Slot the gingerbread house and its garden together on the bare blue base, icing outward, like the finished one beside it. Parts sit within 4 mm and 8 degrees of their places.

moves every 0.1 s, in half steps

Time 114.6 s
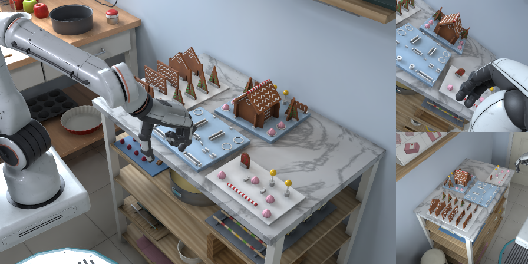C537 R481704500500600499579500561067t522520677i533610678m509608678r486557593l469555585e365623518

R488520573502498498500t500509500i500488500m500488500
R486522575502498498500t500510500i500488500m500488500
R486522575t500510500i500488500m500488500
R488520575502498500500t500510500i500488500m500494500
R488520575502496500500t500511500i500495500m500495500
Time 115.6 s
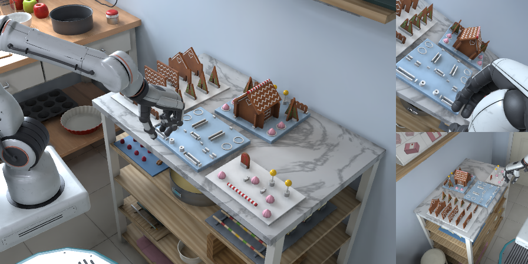C537 R475713531500600500578500563019t522545676i533585678m509586677r486557594l470555585e352626513

R500500498t500501500i500501500m500501500r500501500l500500499
Rt500502500i500499500m500499500r500500499
R502502502t499493502i501504501m500504502r500500502l500500501
R505504517
R511510539r500500501
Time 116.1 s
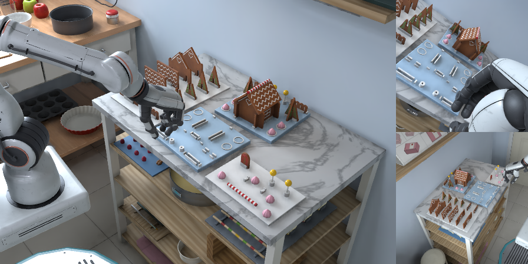C537 R475713532500600501578500563017t521547676i534585677m509586678r486557594l469555584e352626513

R516516564500498500500
R518522585
R516526599500498498500
R510528606500496498500
R502528608
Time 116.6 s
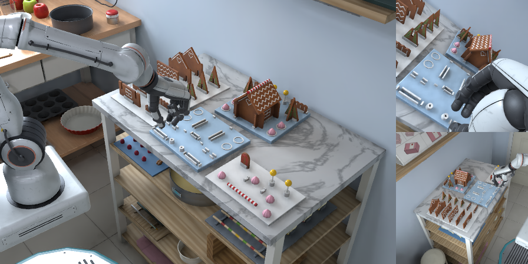C537 R479720555499600499576501565019t521546676i534586678m509586678r486557594l469555584e362623507

R491528608
R481526606505498497500
R472526605504496499500
R465526599
R458526600502498498500
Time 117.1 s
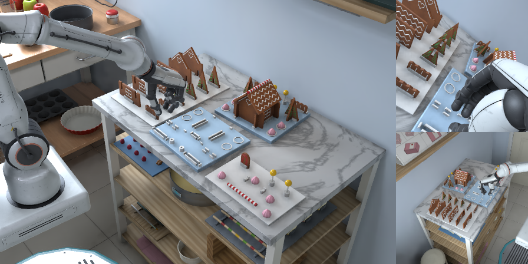C537 R473728584499600499575501566019t521546676i534586678m509587678r486557594l469555584e373622507

R455526597
R453526595504498499500
R455530585
R462534570502498500500
R478534543502498500500
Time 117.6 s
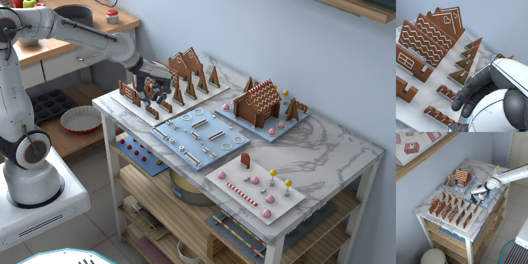C537 R461736608500600499574501567019t521546676i534586678m509587678r486557594l469555584e382621513

R490528519
R495514503
R498504500
hold
hold
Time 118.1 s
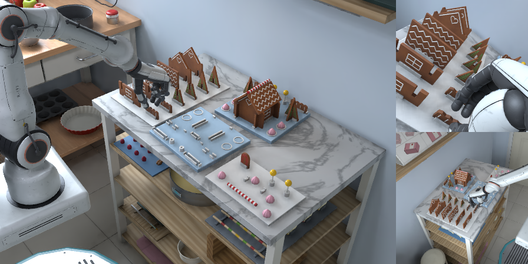C537 R460740610500600500574500568019t521546676i534586678m509587678r486557594l469555584e384621516

hold
hold
R499498496
hold
hold
hold
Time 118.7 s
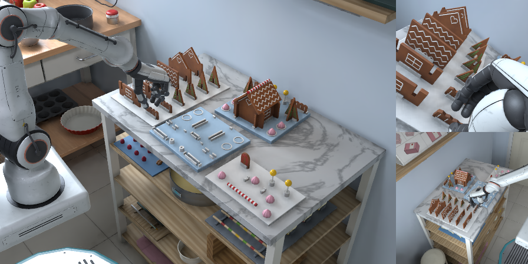C537 R460740610500600500574500568019t521546676i534586678m509587678r486557594l469555584e383621516

R504508501
R506518503502500498500
R504524503
R502526500
R500524498
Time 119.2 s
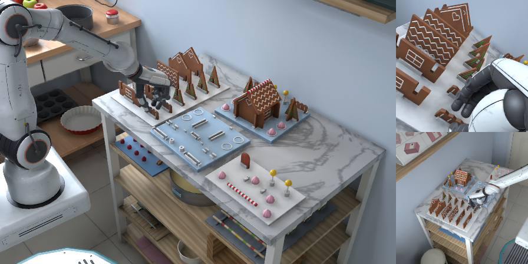C537 R460745611500600501574499568019t521546676i534586678m509587678r486557594l469555584e386622519

R500518498
R500508498
hold
hold
Rt500503500i500499500m500497500
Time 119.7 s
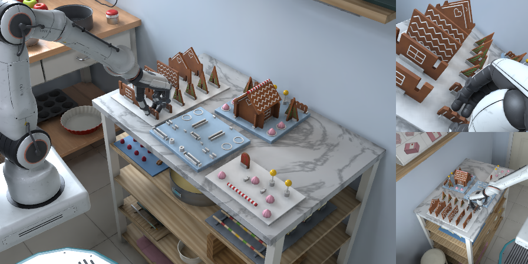C537 R461748611500600501574499568019t521546676i534586678m509586678r486557594l469555584e387622520

Rt500505500i500496500m500495500
hold
Rt500504500i499496500m500495500
Rt500504500i499496500m500495500
Ri500496500m500495500
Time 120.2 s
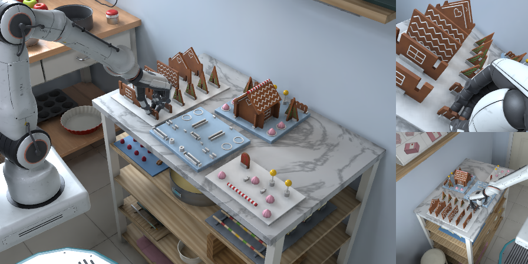C537 R461748611500600501574499568007t522552676i533581678m509580678r486557594l469555584e387622520

Rt500504500i500496500m500495500
Rt500499500i500496500m500500499
Rt500503499i499500500m500497498
Rt500508497i499498499m500495497r500500497l501500498
Rt501513496i499497498m500494497r500500496l501501496
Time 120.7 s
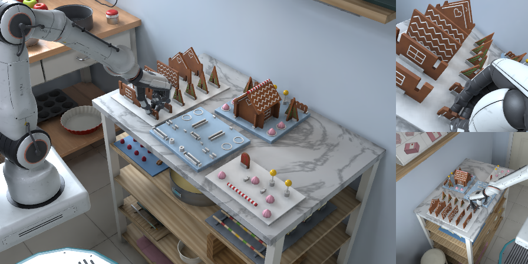C537 R461748611500600501574499568003t521554676i533579678m509578678r486557592l470556583e387622520

Rt501513496i499495498m500494497r500500496
Rr500500496l501501496
R500488498r500500496l501501497
R501476496r500501496l501501497
R504468489r500501496l500501497
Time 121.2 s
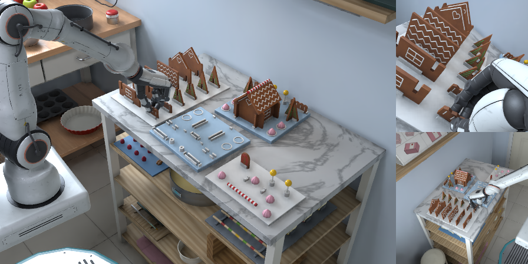C537 R461745610500600501574499568002t522555676i533579678m509578678r486558586l470557577e386622519

R511470476
R525478456r499501496l500501497
R534486437
R538492428500502500500r500501497l500501497
R541494426r500502497
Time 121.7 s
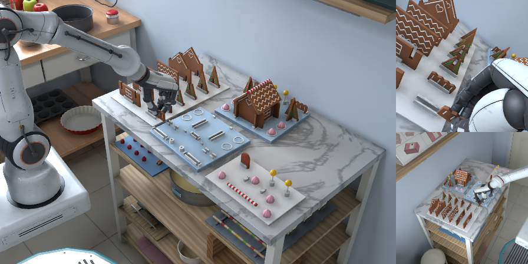C537 R469740596500600502574499567002t522555676i533579678m509578678r486559581l469559573e381621513

R541496424498502500500
R543496423
R545496417
R548496411498502500500
R550496410
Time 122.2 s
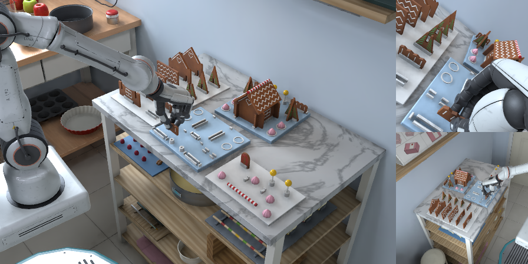C537 R482739574500600502575499566002t522555676i533579678m509578678r486560580l469559572e380621511

R550498408498502500500
R550498410
R550496410498502500500
R547500417
R540504428
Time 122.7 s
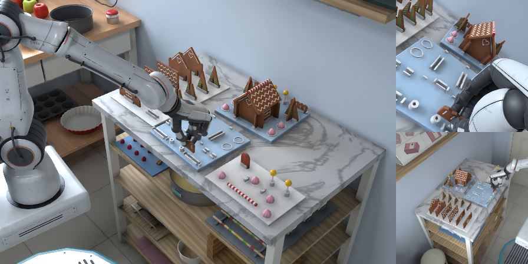C537 R496738550500600502576499565002t522555676i533579678m509578678r486560580l469559572e385621512

R526512450
R513514474
R504510491
R501502496498502500500
hold
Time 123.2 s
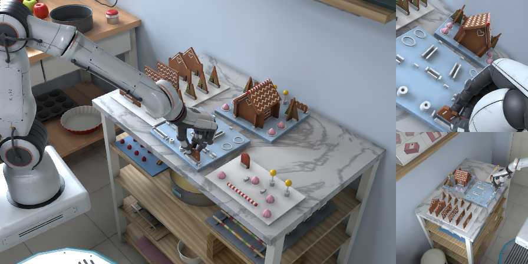C537 R499741545500600501577499564002t522555676i533579678m509578678r486560580l469559572e390622512

R498500500498500500500
hold
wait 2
R500498500
R500498502
hold
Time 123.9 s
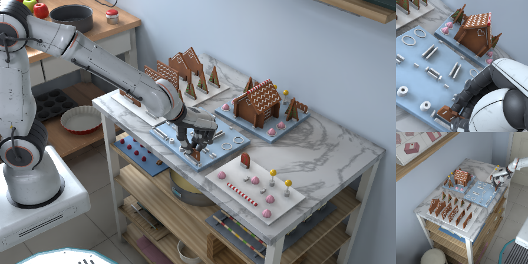C537 R499741545500600500577500564002t522555676i533579678m509578678r486560580l469559572e390622512

R500498502
hold
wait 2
R498502498
R498504498502498498500
R498508498502496498500
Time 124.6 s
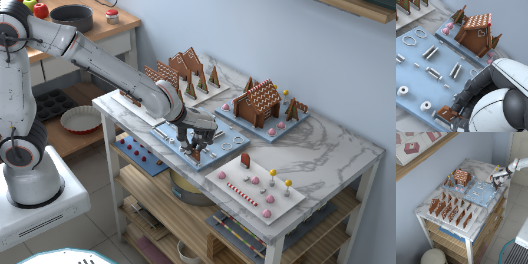C537 R499741545501600501576499565002t522555676i533579678m509578678r486560580l469559572e390622512

R498510498
R498510498
R500510500
R500510500
R498510500500498498500
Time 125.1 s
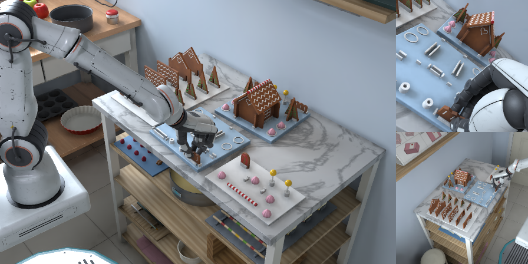C537 R499745545501600501575499566002t522555676i533579678m509578678r486560580l469559572e392622512

R498510500
R498510500
R500506500
Rm499495498r499501499
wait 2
R500500500
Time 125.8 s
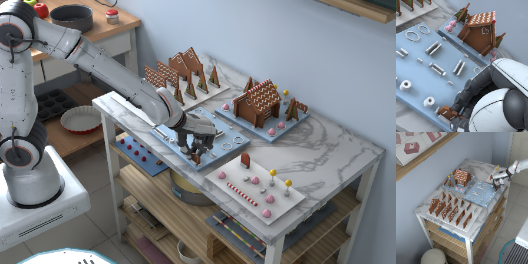C537 R499746545502600501575498566002t522555676i533579678m509578678r485561579l469559572e393622512

hold
hold
hold
R500500500
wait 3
Rt501508498i500496499m500497499
Rt500502500i500499500m500499500r501500500l499500500
Rt500499500i500501500m500501500
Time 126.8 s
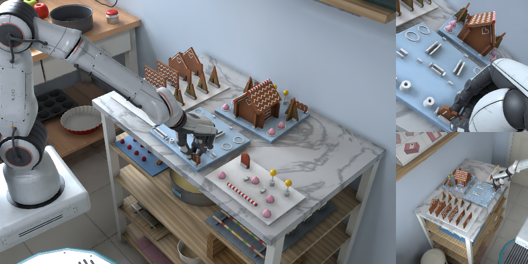C537 R499746545501600501575498566003t522554676i534579678m509578678r485561579l469559572e393622512

Rt500499500i499502500m500501500
Rt500498500i500502500m500502500
Rt500498500i500503500m500503500r499500500l501500500
Rt500494500i500505500m500507500r499499502l501500502
R498498500i500505500r499499505l502496504
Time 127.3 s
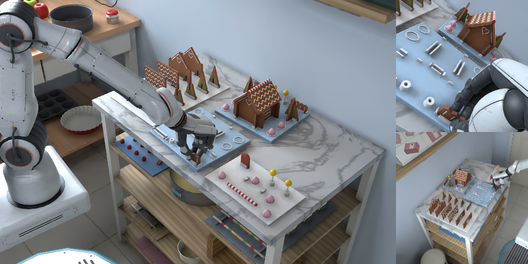C537 R499746545501600501575498566011t521550677i533583678m509582678r486560580l468559573e393622512

Rr500498505l501499506
Rr500498509l501498508
R500496500l501499506
R500486498r500500505l501499505
R498472500r500500503
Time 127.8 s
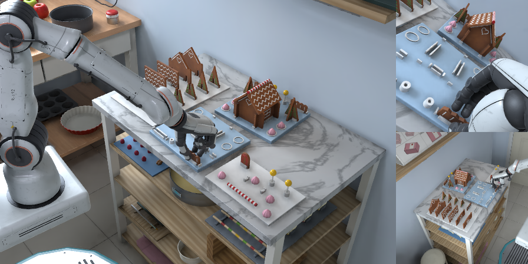C537 R499745545501600501575498566018t522547677i533586678m509586678r486558590l469556582e392622512

R495462507r500500503l501500502
R492460521502500502500
R484472550r500499502
R477486577503500505500
R470494592505498505500
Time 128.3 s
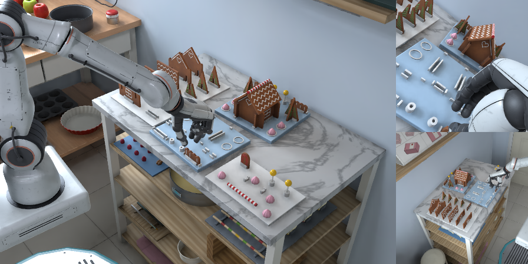C537 R495737556499600503575499566018t522547677i533586678m509586678r486557594l470556584e387622512

R470496594506498503500
R470498594506500503500
R469498596505500505500
R470496594507498505500
R470496594507498503500
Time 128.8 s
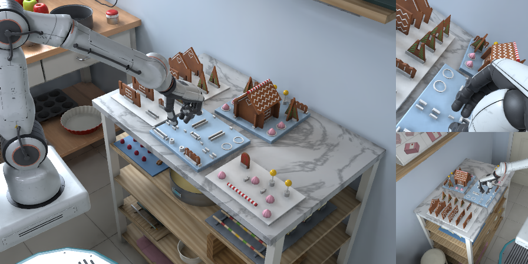C537 R487736582495600507574499567018t522547677i533586678m509586678r486557594l470556584e387622515

R470498594507500503500
R469498596507500505500
R472496594507498505500
R470498590
R474500583506500503500
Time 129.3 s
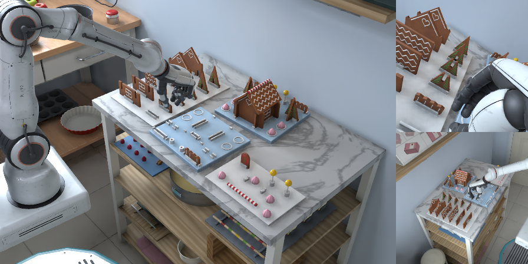C537 R478736608491599510574500568018t522547677i533586678m509586678r486557594l470556584e392623520

R476504571507500503500
R485510546
R492512523
R497508507
hold
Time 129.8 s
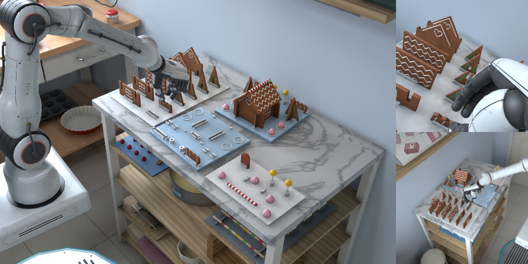C537 R474739620489599513574500568018t522547677i533586678m509586678r486557594l470556584e395624525

hold
hold
hold
hold
R499498496
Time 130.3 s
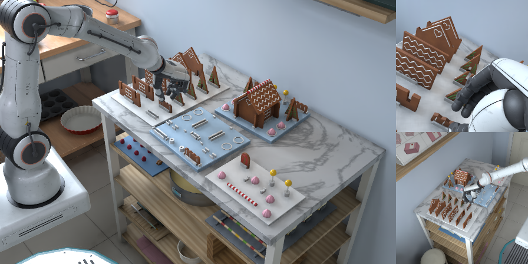C537 R474739620489598513574499568018t522547677i533586678m509586678r486557594l470556584e395624525

hold
hold
R500500498
R502510498
R502522498
R500530498
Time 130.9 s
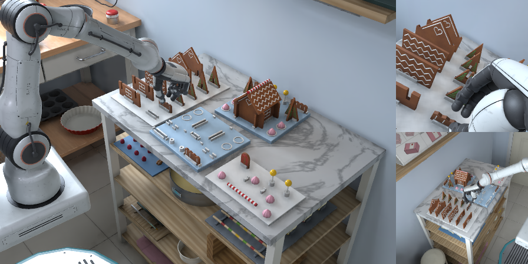C537 R474741620489599513574499568018t522547677i533586678m509586678r486557594l470556584e396624526

R498530498
R498526498
R498520498
R500512498
hold
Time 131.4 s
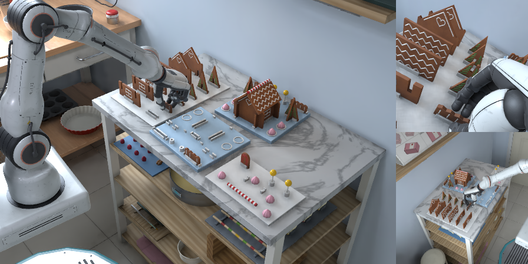C537 R474748619489599513574499568018t522547677i533586678m509586678r486557594l470556584e399625528

hold
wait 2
R498498500
hold
R498498500
hold
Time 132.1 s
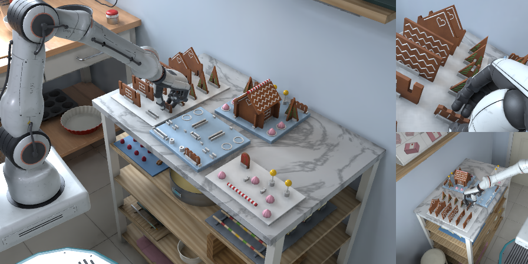C537 R474748620489599513574499568018t522547677i533586678m509586678r486557594l470556584e399625528

hold
R498498498
Rt500503500i500498500m500497500
Rt500505500i500496500m500495500
Ri500496500m500495500
Rt500505500i500495500m500494500
Rt500504500i500495500m500494500
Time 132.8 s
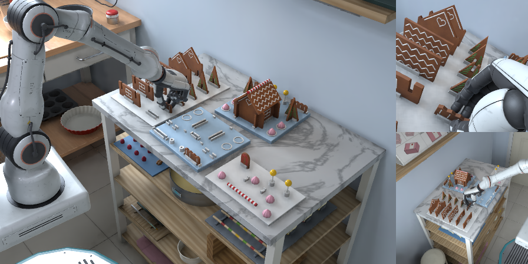C537 R474748620489599513574499568009t522552677i533582678m509581678r486557594l470556584e399625528

Rt500504500i500495500m500499500
Rt500502500i500495500
Rt500503499i500499499m500496498
Rt500507497i499498498m500493497r500501497l500500498
Rt500508497i499497498r500500496l501500496
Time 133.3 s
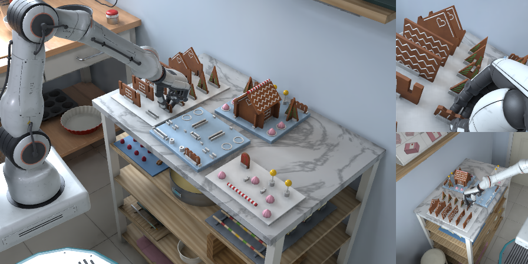C537 R474748620489599513574499568004t522553677i534579678m509580678r486557594l470556584e399625528

R498498498t501509497i499495499m499493498r500500496
R498490498t501509498r500500496l501501496
R499480496t501510497i499494498m499493497r500500496l501501496
R498470489t501512497m500493497r500501496
R496466477t501512496r500501496l500501497
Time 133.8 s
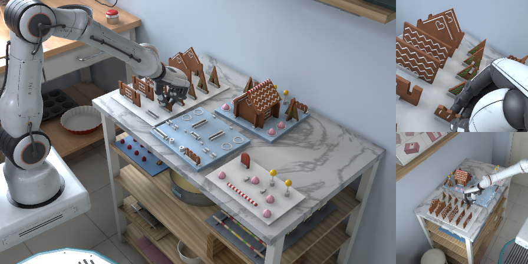C537 R474744619489598513574499568002t522554677i533578678m509578678r486557587l470557578e397624526

R495474450r500501496l500501497
R494482424500502502500
R495488409500504502500i499494498r500501496l500501497
R494490405
R492492403498502500500
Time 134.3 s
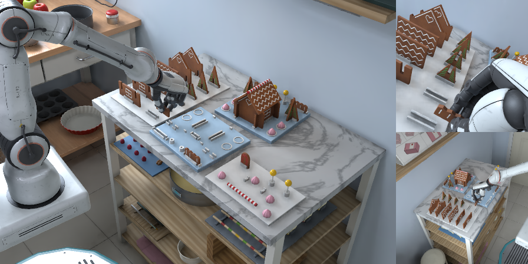C537 R473740602489598514575499566002t522555676i534578678m509578678r486558582l469558574e386622516

R494494405498504500500r499502499l500501499
R494498415
R496504428
R498510449498500502500r500502499
R499514471
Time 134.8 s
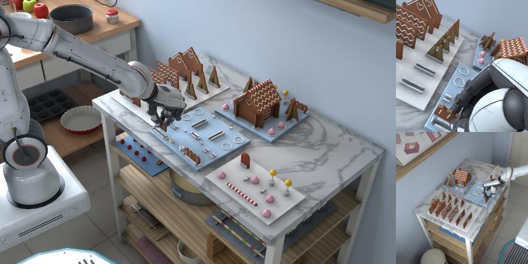C537 R472739578490598515577498564002t522555676i534578678m509578678r486560580l469559572e377621510

R500512488
hold
hold
R500498500498500500500
hold
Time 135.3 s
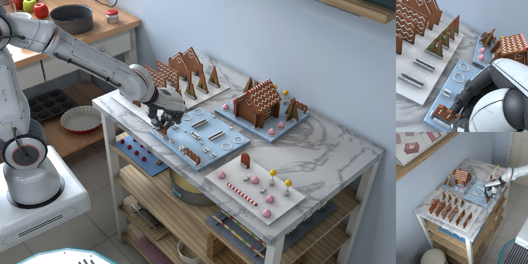C537 R472741577490599513576499564002t522555676i534578678m509578678r486561579l469559572e378621510

hold
hold
hold
R500500500
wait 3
R500502498
R500506498502500498500
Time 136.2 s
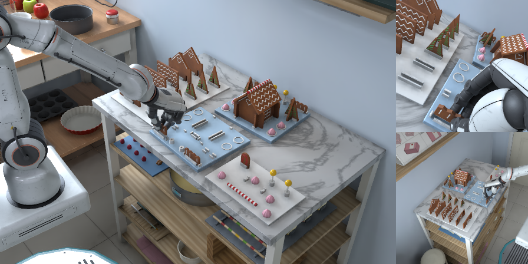C537 R472741577490599513576499565002t522555676i534578678m509578678r486561579l469559572e378621510

R498510500503500496500
R498510500501500496500
R500508500
R500510500500500498500
R500510500
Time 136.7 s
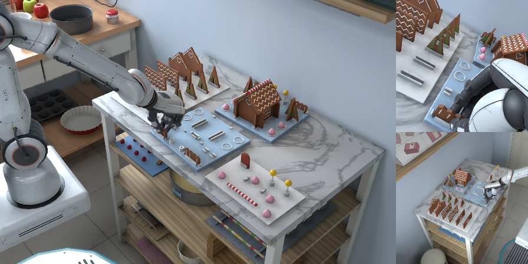C537 R472744577492599514576497564002t522555676i534578678m509578678r486561579l469559572e379621511

R498510500
R498510500
R500510498
R500508498
hold
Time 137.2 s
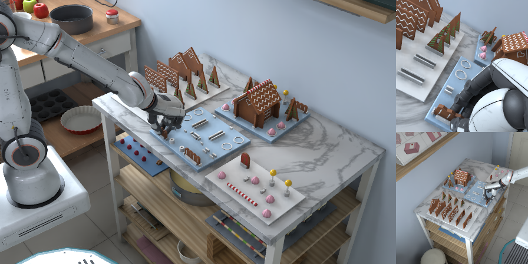C537 R472746577492599514576497564002t522555676i534578678m509578678r486561579l469559572e380621511

hold
R500500500500500500500
hold
hold
hold
R500500500
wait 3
Rt502512497
Rt501506498i499497499m500497499
Rt500500499i500501500m500501500
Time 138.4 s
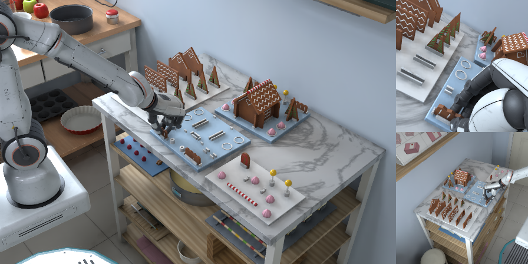C537 R473746577492599514576497564002t522554677i534578678m509578678r486561579l469559572e380621511

Rt500499500
Rt500499500i500502500m500502500
Rt500498500i500502500m500502500
Rt500497500i500504500m500504500
Rt500491500i500509500m500510500r500500504l500500503
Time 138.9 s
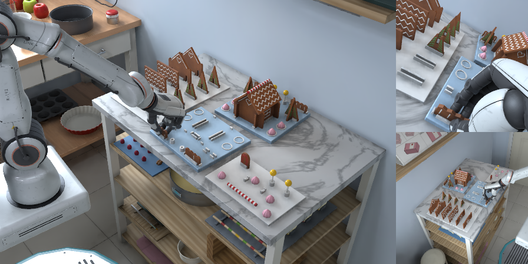C537 R472746577492599514576497564009t522551676i534581678m509581678r486561579l469559572e380621511

Rt500488500i500511500m500513499r500499506l500499505
Ri500509500r500495507l500498505
Rm500505500r500497508l501497507
Rr499500505l501498506
Rr500501505l501500504
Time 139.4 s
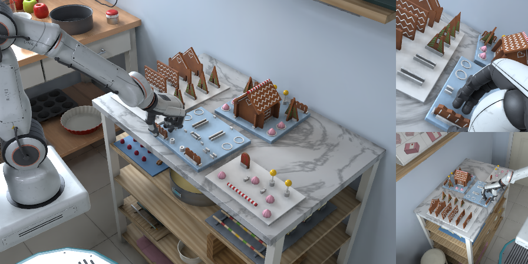C537 R473746577492599514576497564032t522540676i534593678m509594678r486558590l469556581e380621512

R498492498r500500503l501500502
R498480498l501500502
R501468496r500499502
R505458493498500500500l500499501
R526462481496500499500l500499501
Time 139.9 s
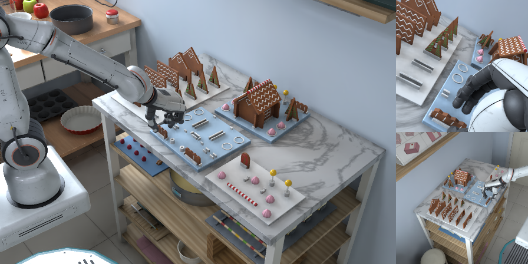C537 R473740577493599514576496564033t522539676i534593678m509594678r486557594l470556584e376621510

R556474462494500497500
R577486448493500495500
R584492443491500494500
R587492441491500494500
R587494441489500494500
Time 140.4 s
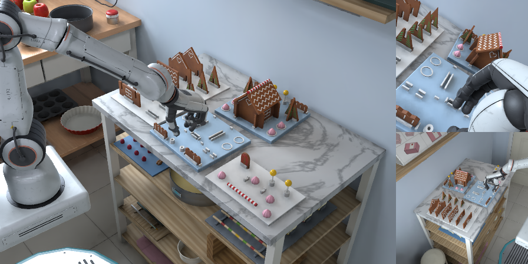C537 R493735563497600508576497565033t522539676i534593678m509594678r486557594l470555585e386622513

R585494441489500492500
R585492441491502492500
R585492441491502492500
R585494441489500492500
R584494443490500490500
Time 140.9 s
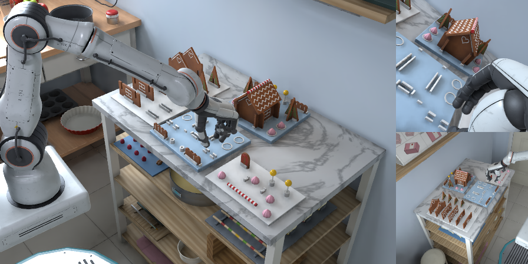C537 R518734547502600499576499565033t522539676i534593678m509594678r486557594l470555585e402624513

R584492443490502490500
R582492443489502492500
R584492443491500492500
R584492445492500490500
R584492443490500490500
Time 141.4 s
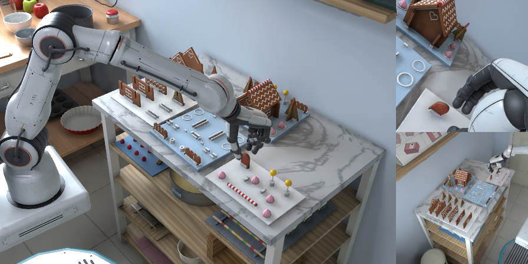C537 R542732531509599491577499564033t522539676i534593678m509594678r486557594l470555585e418630511

R577494448491500492500
R570498452491500492500
R552504465493500493500
R530510479
R512508490
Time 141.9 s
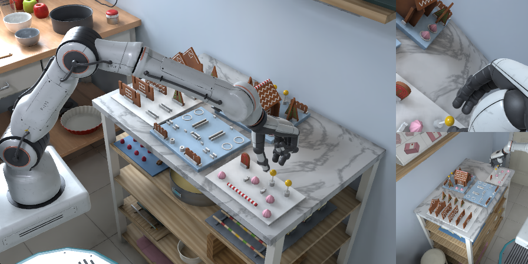C537 R559733519513598485576500565033t522539676i534593678m509594678r486557594l470555585e431638508

R502502498499502496500
hold
hold
hold
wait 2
R496496501
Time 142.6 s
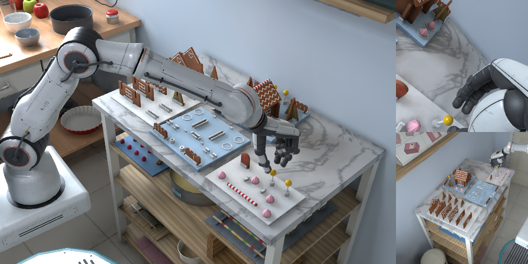C537 R560734519514598484577499564033t522539676i534593678m509594678r486557594l470555585e431637508

hold
hold
hold
R496506499
R496518499
R496526499
